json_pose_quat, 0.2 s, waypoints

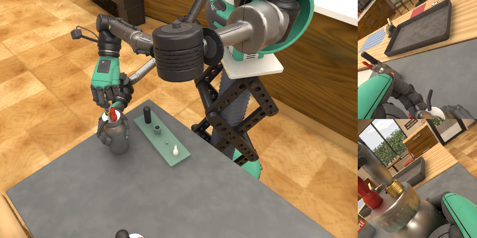R 459 201 91, -29 92 -26, 95 30 1, 48, tips 16 13 123, 22 75 124, 5 78 125, -12 82 121, -26 87 108. L 469 170 232, 0 2 -100, -33 -94 -2, 13, tips 15 -31 125, 24 -61 126, 6 -57 124, -10 -41 59, -21 -40 54. Base. Camera 355 781 794, -12 -66 -74, -98 18 1
{"right": {"position": [0.459, 0.201, 0.091], "rotation": [0.488, -0.469, -0.641, -0.361], "gripper": 0.048, "thumb": [0.016, 0.013, 0.123], "index": [0.022, 0.075, 0.124], "middle": [0.005, 0.078, 0.125], "ring": [-0.012, 0.082, 0.121], "little": [-0.026, 0.087, 0.108]}, "left": {"position": [0.469, 0.170, 0.232], "rotation": [0.012, -0.986, 0.168, 0.001], "gripper": 0.013, "thumb": [0.015, -0.031, 0.125], "index": [0.024, -0.061, 0.126], "middle": [0.006, -0.057, 0.124], "ring": [-0.010, -0.041, 0.059], "little": [-0.021, -0.040, 0.054]}, "base": [0.000, 0.000, 0.000]}

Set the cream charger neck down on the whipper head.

{"right": {"position": [0.459, 0.201, 0.090], "rotation": [0.487, -0.473, -0.639, -0.362], "gripper": 0.034, "thumb": [0.018, 0.054, 0.113], "index": [0.020, 0.054, 0.120], "middle": [0.005, 0.064, 0.121], "ring": [-0.013, 0.075, 0.120], "little": [-0.028, 0.082, 0.109]}, "left": {"position": [0.465, 0.166, 0.258], "rotation": [0.012, -0.985, 0.172, 0.001], "gripper": 0.037, "thumb": [0.015, -0.018, 0.125], "index": [0.024, -0.075, 0.126], "middle": [0.006, -0.074, 0.125], "ring": [-0.010, -0.040, 0.063], "little": [-0.021, -0.039, 0.056]}, "base": [0.000, 0.000, -0.001]}
